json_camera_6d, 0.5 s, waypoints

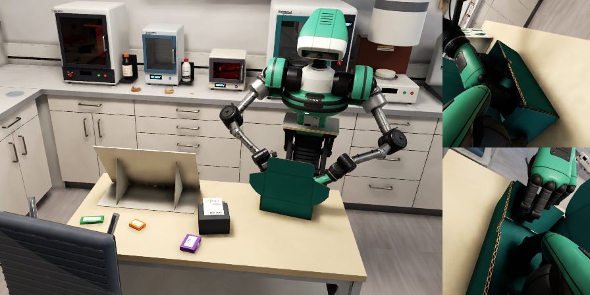R 261 235 1701, -3 90 44, 85 25 -46, 32, tips 16 28 122, 23 75 124, 6 73 124, -10 40 65, -21 40 58. L 390 230 1661, -14 97 20, 95 19 -25, 19, tips 15 -32 123, 23 -67 125, 6 -66 125, -10 -42 57, -22 -41 52. Base. Camera 1818, 3 -89 -45
{"right": {"position": [0.261, 0.235, 1.701], "rotation": [0.528, -0.363, 0.768, 0.849, 0.254, -0.464], "gripper": 0.032, "thumb": [0.016, 0.028, 0.122], "index": [0.023, 0.075, 0.124], "middle": [0.006, 0.073, 0.124], "ring": [-0.010, 0.040, 0.065], "little": [-0.021, 0.040, 0.058]}, "left": {"position": [0.390, 0.230, 1.661], "rotation": [0.279, -0.158, 0.947, 0.950, 0.187, -0.249], "gripper": 0.019, "thumb": [0.015, -0.032, 0.123], "index": [0.023, -0.067, 0.125], "middle": [0.006, -0.066, 0.125], "ring": [-0.010, -0.042, 0.057], "little": [-0.022, -0.041, 0.052]}, "base": [0.000, 0.000, 0.000]}

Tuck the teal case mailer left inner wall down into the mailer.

{"right": {"position": [0.255, 0.251, 1.713], "rotation": [0.526, -0.367, 0.767, 0.849, 0.285, -0.445], "gripper": 0.041, "thumb": [0.015, 0.020, 0.124], "index": [0.023, 0.075, 0.125], "middle": [0.006, 0.075, 0.125], "ring": [-0.010, 0.040, 0.065], "little": [-0.021, 0.040, 0.058]}, "left": {"position": [0.393, 0.240, 1.664], "rotation": [0.279, -0.164, 0.946, 0.954, 0.162, -0.253], "gripper": 0.002, "thumb": [0.016, -0.040, 0.121], "index": [0.023, -0.063, 0.124], "middle": [0.006, -0.059, 0.123], "ring": [-0.010, -0.043, 0.056], "little": [-0.022, -0.042, 0.052]}, "base": [0.000, 0.000, 0.000]}
